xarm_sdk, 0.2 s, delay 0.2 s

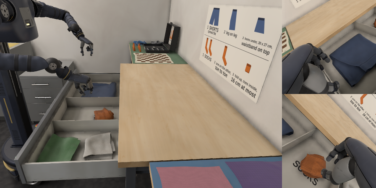R 516 -372 172, 21 6 -98, 94 27 22, 11, tips 15 28 124, 15 65 125, 6 44 74, -10 40 66, -21 40 59. L 432 149 245, -1 -32 -95, -95 28 -9, 34, tips 15 -13 124, 15 -80 125, 7 -44 74, -10 -41 66, -21 -39 59. Base. Camera 715 -1291 624, 9 89 -45, 100 -8 4
right.set_servo_cartesian([515.7, -371.8, 172.4, 167.5, 0.1, 105.8])
right.set_gripper_position(94)
right.move_thumb(15.2, 28.5, 124.2)
right.move_index(15.5, 64.7, 125.3)
right.move_middle(6.3, 43.6, 73.9)
right.move_ring(-10.3, 40.5, 66.2)
right.move_little(-21.2, 39.6, 59.1)
left.set_servo_cartesian([431.5, 148.7, 245.3, -174.8, -18.0, -108.2])
left.set_gripper_position(302)
left.move_thumb(14.9, -13.1, 124.3)
left.move_index(15.0, -80.4, 125.3)
left.move_middle(6.6, -44.0, 74.1)
left.move_ring(-9.9, -40.7, 65.8)
left.move_little(-21.3, -38.9, 59.5)
base.move(0.0, 0.0, 0.0)

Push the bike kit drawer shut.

right.set_servo_cartesian([492.1, -392.7, 180.5, 169.8, 0.1, 103.5])
right.set_gripper_position(98)
right.move_thumb(15.0, 28.2, 124.3)
right.move_index(15.4, 64.4, 125.3)
right.move_middle(6.1, 43.2, 73.3)
right.move_ring(-10.3, 40.8, 66.0)
right.move_little(-20.9, 39.6, 59.2)
left.set_servo_cartesian([431.2, 148.6, 245.2, -174.8, -18.0, -108.2])
left.set_gripper_position(306)
left.move_thumb(15.0, -12.6, 124.5)
left.move_index(14.9, -80.4, 125.3)
left.move_middle(6.6, -44.0, 74.2)
left.move_ring(-10.0, -40.7, 65.3)
left.move_little(-20.7, -39.0, 58.7)
base.move(-0.1, 0.0, 0.0)
